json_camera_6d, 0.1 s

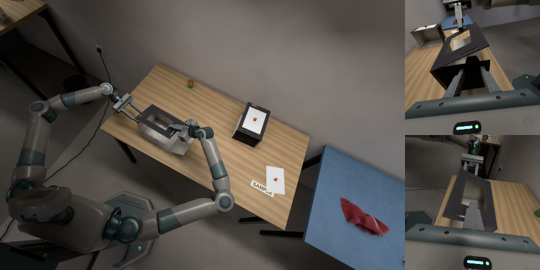R -185 -50 1133, -77 -18 62, 51 -75 42, 0. L -390 -105 1213, 72 64 27, -51 75 -42, 50. Base. Camera 1214, 11 -43 -90
{"right": {"position": [-0.185, -0.050, 1.133], "rotation": [-0.389, -0.636, -0.667, 0.508, -0.752, 0.420], "gripper": 0.000}, "left": {"position": [-0.390, -0.105, 1.213], "rotation": [0.476, -0.163, -0.864, -0.511, 0.748, -0.423], "gripper": 0.050}, "base": [0.000, 0.000, 0.000]}

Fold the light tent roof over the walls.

{"right": {"position": [-0.186, -0.049, 1.136], "rotation": [-0.390, -0.635, -0.667, 0.509, -0.752, 0.419], "gripper": 0.000}, "left": {"position": [-0.390, -0.104, 1.214], "rotation": [0.476, -0.163, -0.864, -0.512, 0.747, -0.424], "gripper": 0.050}, "base": [0.000, 0.000, 0.000]}
